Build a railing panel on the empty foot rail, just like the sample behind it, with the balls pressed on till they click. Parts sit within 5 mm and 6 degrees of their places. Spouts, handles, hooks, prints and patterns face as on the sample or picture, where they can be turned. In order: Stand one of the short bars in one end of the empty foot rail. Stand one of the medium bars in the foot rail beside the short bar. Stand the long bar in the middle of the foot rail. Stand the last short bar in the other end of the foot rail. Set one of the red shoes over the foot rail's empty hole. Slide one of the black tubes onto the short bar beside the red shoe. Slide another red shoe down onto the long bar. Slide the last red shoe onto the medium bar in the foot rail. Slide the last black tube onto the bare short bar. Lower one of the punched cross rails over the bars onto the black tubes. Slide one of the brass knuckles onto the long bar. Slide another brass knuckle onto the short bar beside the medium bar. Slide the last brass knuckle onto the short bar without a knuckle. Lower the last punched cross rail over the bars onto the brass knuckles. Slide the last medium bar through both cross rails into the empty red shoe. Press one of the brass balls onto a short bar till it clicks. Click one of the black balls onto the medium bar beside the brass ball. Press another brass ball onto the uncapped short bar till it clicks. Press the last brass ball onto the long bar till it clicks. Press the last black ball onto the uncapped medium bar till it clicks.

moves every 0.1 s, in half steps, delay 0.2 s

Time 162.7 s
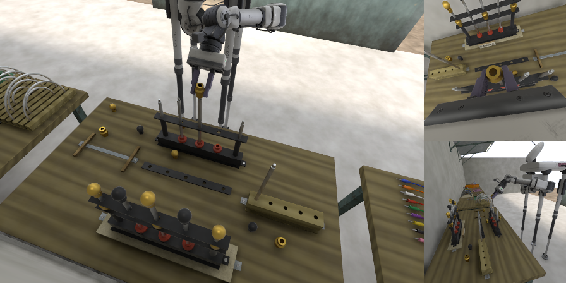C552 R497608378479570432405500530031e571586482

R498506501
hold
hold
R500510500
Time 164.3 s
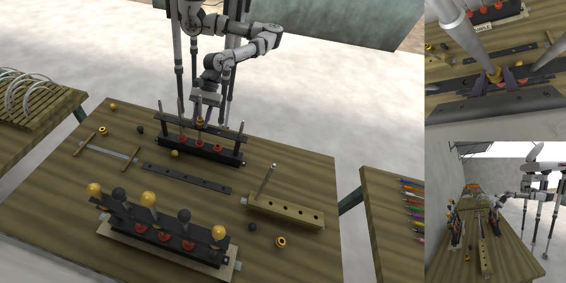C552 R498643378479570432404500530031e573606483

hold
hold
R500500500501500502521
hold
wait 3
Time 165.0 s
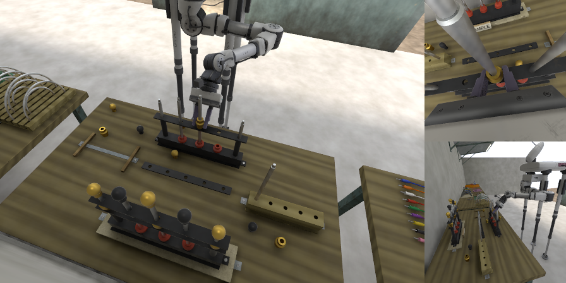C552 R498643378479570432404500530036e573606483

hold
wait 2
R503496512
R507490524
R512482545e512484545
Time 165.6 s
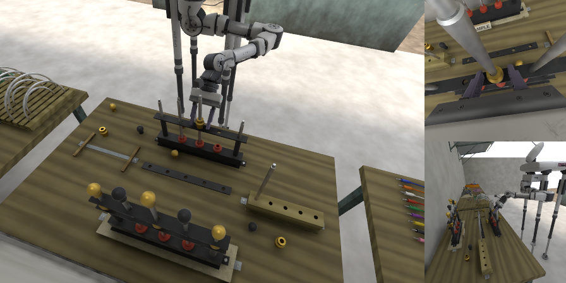C552 R498643378479570432404500530052e573606484

R511474558500502500500
R490468560502502499500
R462464555506502498500
R432466549508502497500
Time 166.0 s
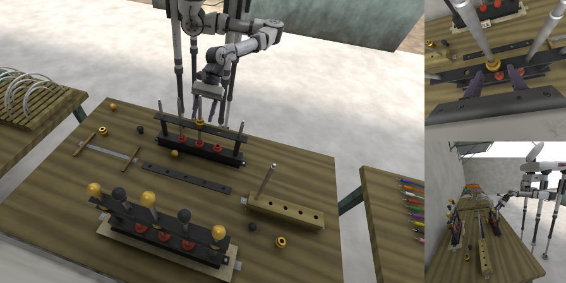C552 R499638390479570432405500530052e575602493

R414472544508502497500
R402486538506504498500e477460424
R396500532504508499500
R393512525502510499500
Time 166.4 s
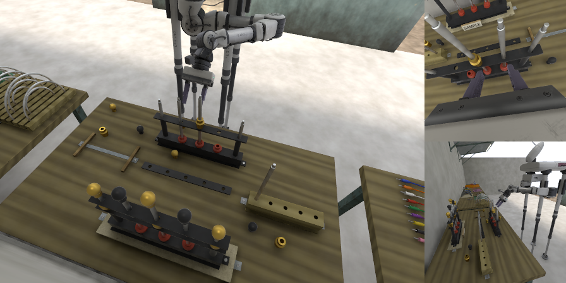C552 R485632398479574436405500531052e572594483

R393520517502512499500
R393526513500514500500
R392528506498516501500
R392528501498518501500e432506404
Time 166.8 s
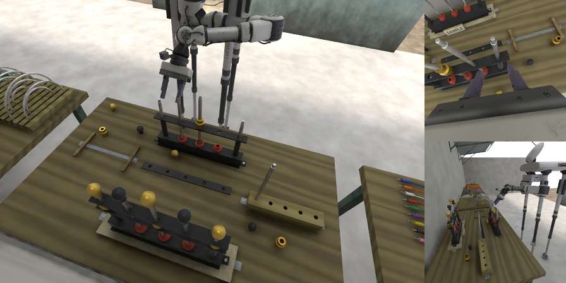C552 R460636404474575439408500540052e562592461

R391526497498518501500
R390522495498520501500
R392522494498520501500
R392522491498520501500
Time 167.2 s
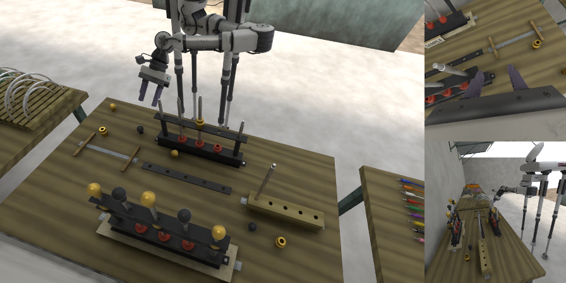C552 R440641403467574442413500550052e547594442

R393526493497520502500e420518441
R395534495498520504500e419522449
R401544497498520504500
R412560502497518502500
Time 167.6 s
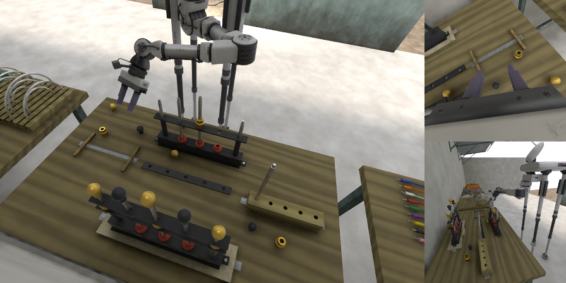C552 R414647402457573447422500563052e529598429

R426570505495518503500
R448570506496514505500
R471562503498510504500
R486542500
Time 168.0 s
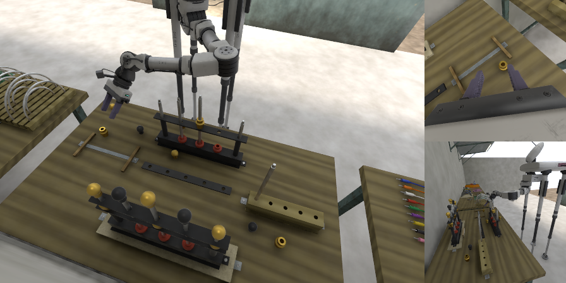C552 R398661402449571451431500572052e517609423

R493522497e494512499
R499508498e497500499
Re500498500
hold
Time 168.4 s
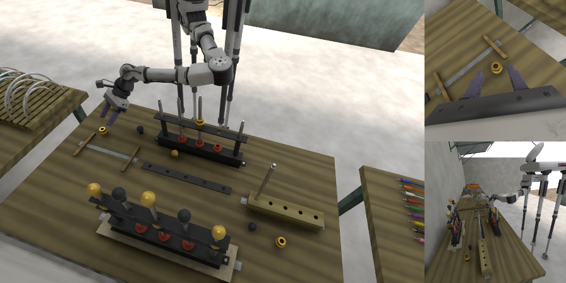C552 R396667402448570452432500573052e516613423

hold
hold
R496506498
R492516491
R483532485
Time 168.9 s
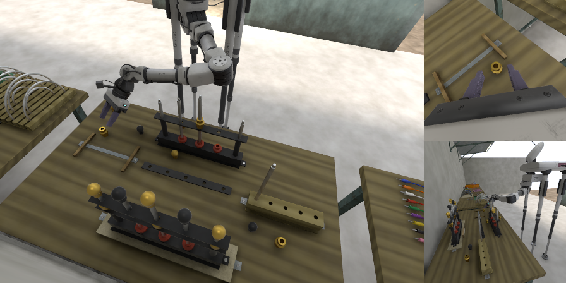C552 R396667402448570452432500573052e516613423

R476544480500502500500
R476552480e473528496
R479552480e479526498
R488542489
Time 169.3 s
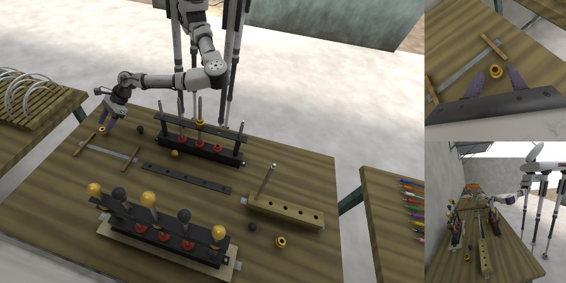C552 R391677398447570452433500574052e511618422

R495526496
R498512501
hold
hold
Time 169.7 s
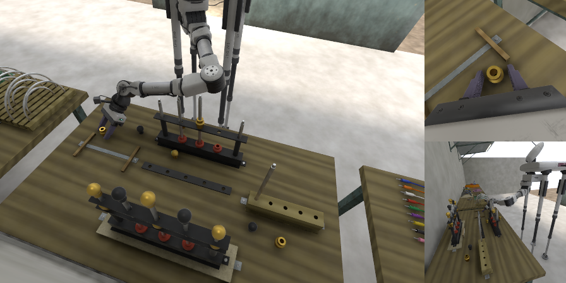C552 R390682397447570452433500574052e509622422

R502500499500500500460
R502500499500500500460
R500500500500500500460
hold
hold
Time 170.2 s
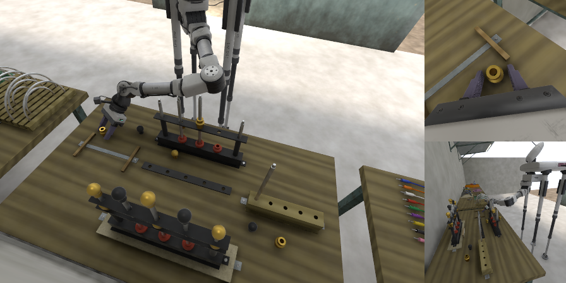C552 R390682397447570452433500574052e509622423

R500500500500500500461
hold
hold
hold
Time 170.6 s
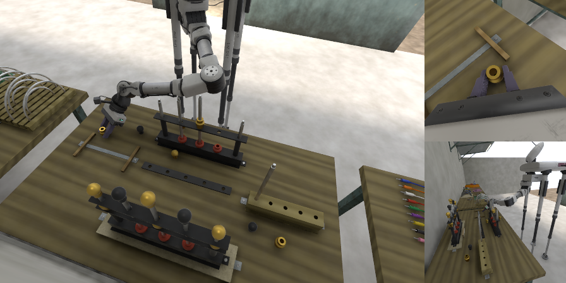C552 R390682397447570452433500574032e509622422

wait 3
R500488500
R503472501500498500500
R517452500498494501500
R536438502498490501500e528462502
R560430503500486500500
R575428504500484500500
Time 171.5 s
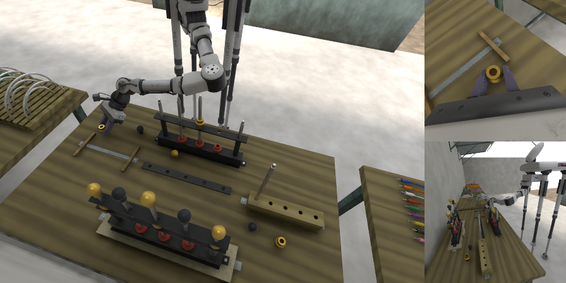C552 R392675397448570450431500572032e513617423

R585428504500482500500
R587428506500482500500
R587428506500482500500e568446531
R587428506500482500500
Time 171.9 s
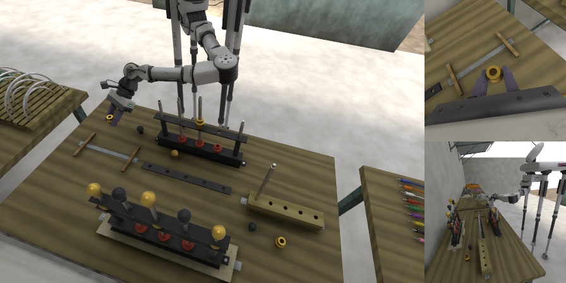C552 R408660398454570444423500564032e526609427

R587428506500482500500
R587428506502482499500
R585426507502482499500
R585424507500484500500
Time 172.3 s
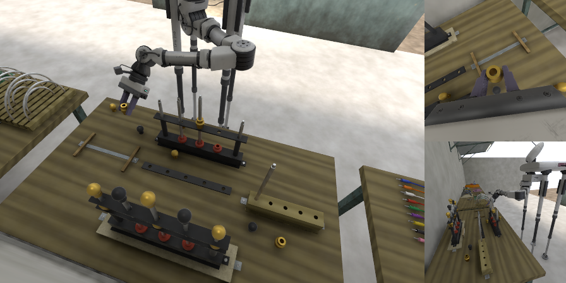C552 R428644400463570439415500552032e541598436

R585422507499484498500
R582422507500482500500
R581424508500482500500
R579428506500484500500
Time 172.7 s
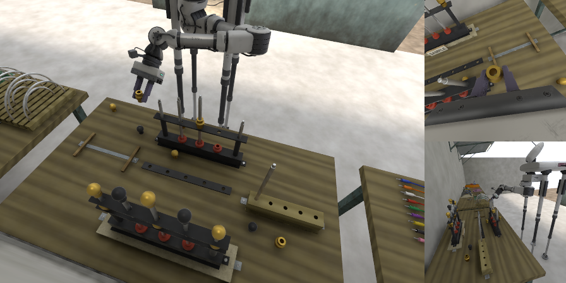C552 R444630402469570435410500543032e553590449

R570442503500486500500e539474563
R553458500500488500500
R534480496500492500500
R515498494500496500500
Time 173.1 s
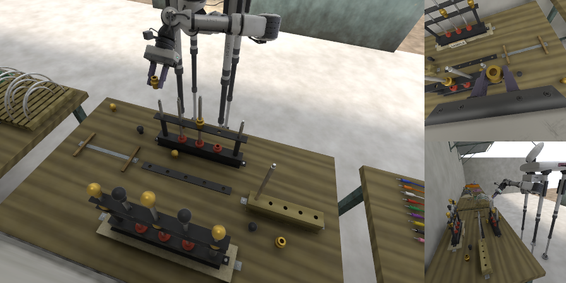C552 R459616403476570433406500533032e561585462

hold
R502502499
hold
hold
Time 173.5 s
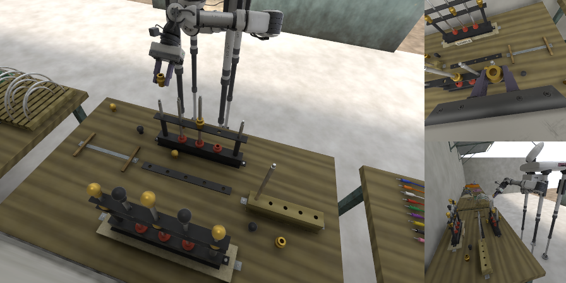C552 R462615402478570432405500531032e562585463

hold
R498500487
R497504471
R494508453500498500500
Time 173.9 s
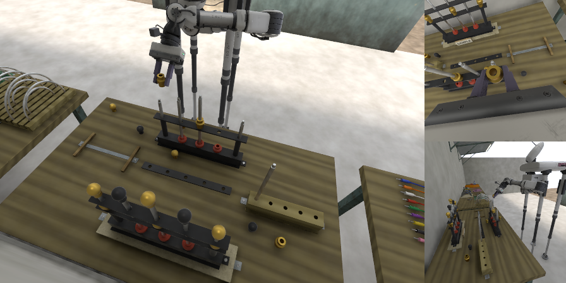C552 R462616401478570432405500531032e562585463

R492514442
R494518456
R496520476
R500516493
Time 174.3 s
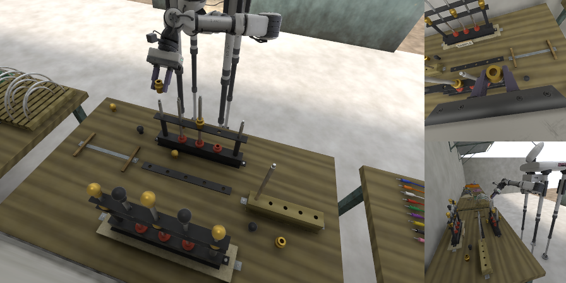C552 R461618391479570432405500530032e559587457

R500516500
R498516501
R498516501
R500516500
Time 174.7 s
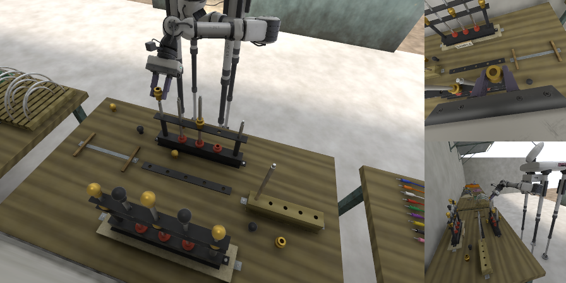C552 R461622390479570432404500530032e559589457

R501512502
R501506502
R500502500
hold
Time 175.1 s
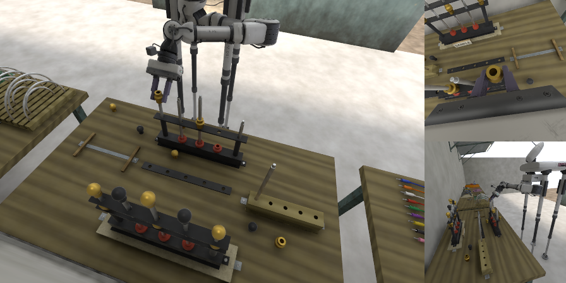C552 R461625390479570432405500530032e559590457

hold
R500508500
R500520500
R500540500
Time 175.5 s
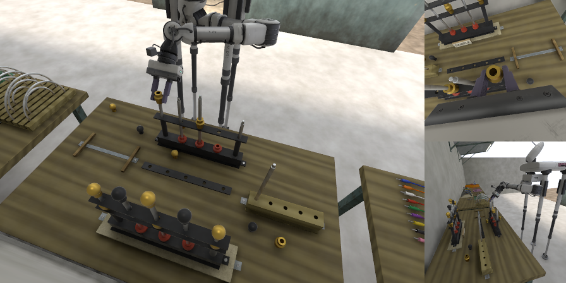C552 R461625390479570432404500530032e559591456

R502556499
R503564501
R501560502e502534499
R500546500e502524499
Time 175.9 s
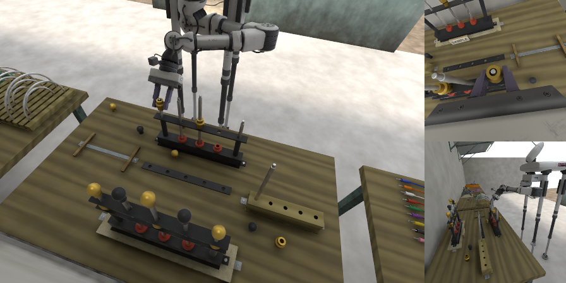C552 R461638390479570432404500530032e560597456

R500528500e499512498
R500512500
hold
hold
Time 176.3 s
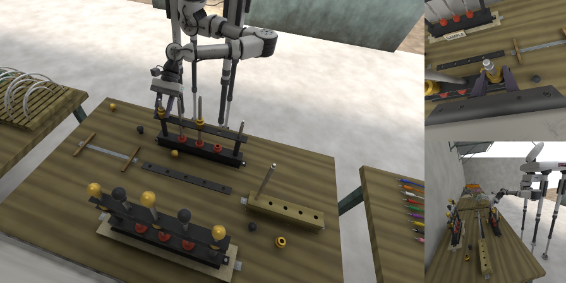C552 R461643390479570432404500529032e560601456

R500502500
hold
hold
hold
R500502500500500500521
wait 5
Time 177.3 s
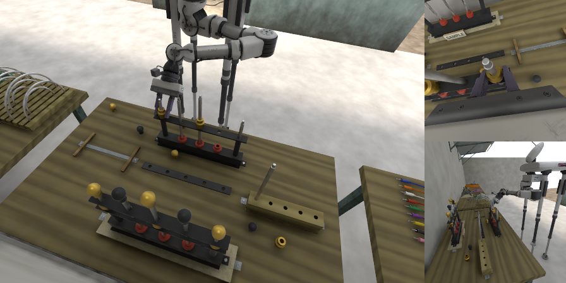C552 R461643390479570432404500530053e560601456

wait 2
R503498508
R505494518
R510488532
R514484541
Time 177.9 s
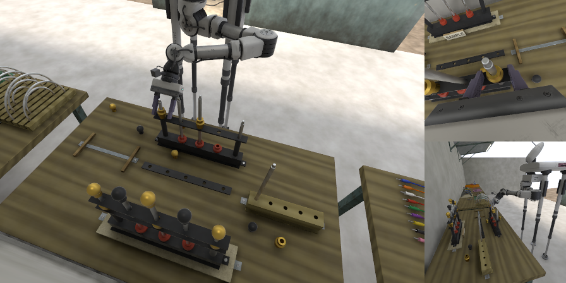C552 R461643391479570432404500530053e560601457

R514484541502502499500
R511484534503504501500
R506488520503506501500
R503490505504506499500
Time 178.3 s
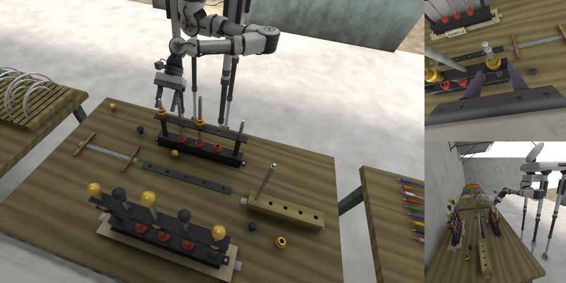C552 R464640399479570432405500530053e564599463

hold
hold
hold
hold
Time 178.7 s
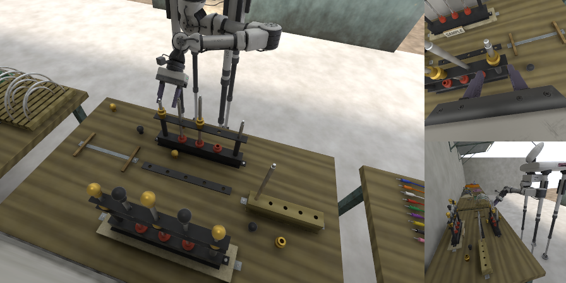C552 R464638400477572434406500533053e565598464

B500502500
B500506500
B500510500
B500513500
B500517500
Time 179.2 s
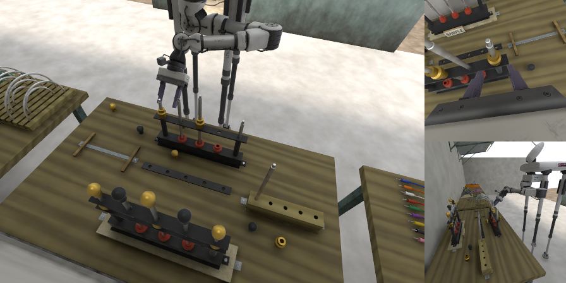C552 R466638399477572434406500533053e567598463

B500521500
B500524500
B500527500
B500531499
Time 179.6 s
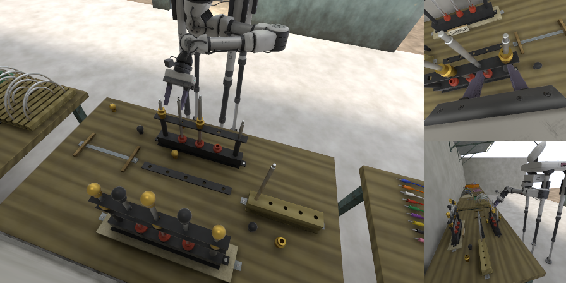C552 R474638397477572434406500533053e575598461

B500534499
B500536500
B500538500
B500540500
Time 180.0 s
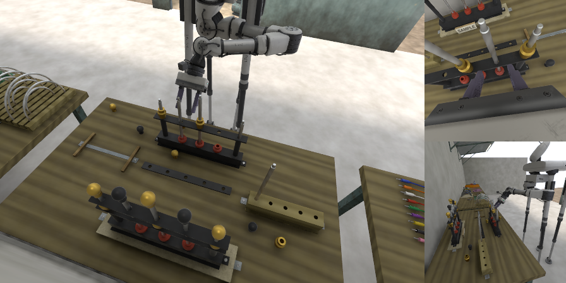C552 R489638392477572434406500533053e588598457

B500543499
B500544500
B499545500
B499546500
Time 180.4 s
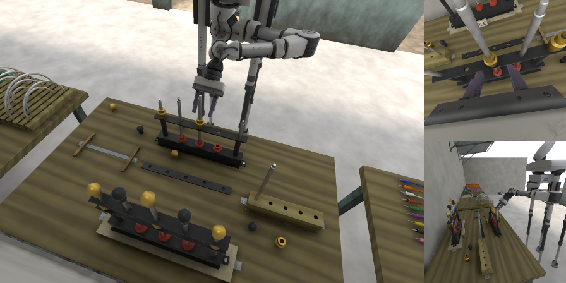C552 R506638387476572434406500534053e604598451

B500546499
B500546499
B500546499
B500546500
